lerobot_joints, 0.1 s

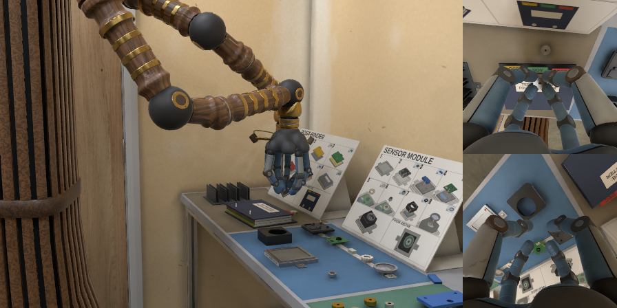R joints 24 30 -63 85 27 -98 17, 644 -49 159, -1 1 -100, 92 39 0, 40, tips 0 -30 179, 30 0 179, 0 29 178, -30 0 179. L joints -44 69 120 81 -71 -59 110, 667 214 115, 0 0 -100, 93 -36 0, 18, tips 0 19 178, 19 0 178, 0 -18 178, -19 0 178. Torso joints 682. Base. Camera 419 -1686 525, 3 99 -16, 100 -3 0
{"right_j1.pos": 23.9, "right_j2.pos": 29.5, "right_j3.pos": -63.0, "right_j4.pos": 85.1, "right_j5.pos": 27.0, "right_j6.pos": -98.2, "right_j7.pos": 16.8, "right_grip.pos": 20, "right_thumb_x.pos": 0.0, "right_thumb_y.pos": -30.0, "right_thumb_z.pos": 179.1, "right_index_x.pos": 30.1, "right_index_y.pos": -0.1, "right_index_z.pos": 178.7, "right_middle_x.pos": 0.0, "right_middle_y.pos": 29.1, "right_middle_z.pos": 178.4, "right_ring_x.pos": -29.7, "right_ring_y.pos": 0.0, "right_ring_z.pos": 179.1, "left_j1.pos": -44.1, "left_j2.pos": 69.3, "left_j3.pos": 119.6, "left_j4.pos": 81.5, "left_j5.pos": -70.6, "left_j6.pos": -59.2, "left_j7.pos": 110.3, "left_grip.pos": 9, "left_thumb_x.pos": 0.0, "left_thumb_y.pos": 18.9, "left_thumb_z.pos": 178.3, "left_index_x.pos": 19.0, "left_index_y.pos": 0.0, "left_index_z.pos": 177.7, "left_middle_x.pos": 0.3, "left_middle_y.pos": -18.5, "left_middle_z.pos": 178.1, "left_ring_x.pos": -18.6, "left_ring_y.pos": -0.1, "left_ring_z.pos": 177.8, "t1.pos": 682.2, "forward.pos": 0.0, "left.pos": 0.0, "turn_left.pos": 0.0}

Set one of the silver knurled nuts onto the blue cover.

{"right_j1.pos": 24.0, "right_j2.pos": 29.5, "right_j3.pos": -63.0, "right_j4.pos": 85.2, "right_j5.pos": 27.0, "right_j6.pos": -98.2, "right_j7.pos": 16.8, "right_grip.pos": 20, "right_thumb_x.pos": 0.0, "right_thumb_y.pos": -29.9, "right_thumb_z.pos": 179.2, "right_index_x.pos": 30.5, "right_index_y.pos": -0.1, "right_index_z.pos": 179.0, "right_middle_x.pos": 0.0, "right_middle_y.pos": 29.5, "right_middle_z.pos": 178.6, "right_ring_x.pos": -29.3, "right_ring_y.pos": 0.0, "right_ring_z.pos": 179.1, "left_j1.pos": -46.6, "left_j2.pos": 72.0, "left_j3.pos": 124.2, "left_j4.pos": 87.7, "left_j5.pos": -69.7, "left_j6.pos": -56.8, "left_j7.pos": 127.3, "left_grip.pos": 2, "left_thumb_x.pos": 0.0, "left_thumb_y.pos": 9.1, "left_thumb_z.pos": 173.2, "left_index_x.pos": 6.0, "left_index_y.pos": 0.1, "left_index_z.pos": 170.9, "left_middle_x.pos": -0.4, "left_middle_y.pos": -4.5, "left_middle_z.pos": 170.9, "left_ring_x.pos": -5.6, "left_ring_y.pos": 0.2, "left_ring_z.pos": 171.0, "t1.pos": 682.0, "forward.pos": 0.0, "left.pos": 0.0, "turn_left.pos": 0.0}
